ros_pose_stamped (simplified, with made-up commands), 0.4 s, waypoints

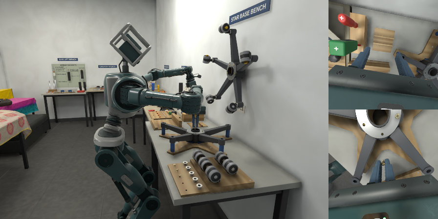R 427 -128 140, 0 0 -100, 97 -25 0, 10. L 569 320 249, 27 -1 -96, -5 -100 0, 66. Base. Camera 53 -1190 500, 17 96 -23, 99 -17 0
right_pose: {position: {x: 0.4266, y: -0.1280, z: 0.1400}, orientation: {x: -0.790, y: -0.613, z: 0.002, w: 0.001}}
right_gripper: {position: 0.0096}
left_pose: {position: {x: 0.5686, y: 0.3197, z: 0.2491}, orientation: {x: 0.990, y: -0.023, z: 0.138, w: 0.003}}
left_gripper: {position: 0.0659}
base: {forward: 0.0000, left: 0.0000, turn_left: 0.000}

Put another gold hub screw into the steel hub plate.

right_pose: {position: {x: 0.4521, y: -0.0739, z: 0.1091}, orientation: {x: -0.803, y: -0.596, z: -0.003, w: -0.001}}
right_gripper: {position: 0.0008}
left_pose: {position: {x: 0.5678, y: 0.3197, z: 0.2495}, orientation: {x: 0.990, y: -0.023, z: 0.138, w: 0.004}}
base: {forward: 0.0006, left: -0.0002, turn_left: 0.000}
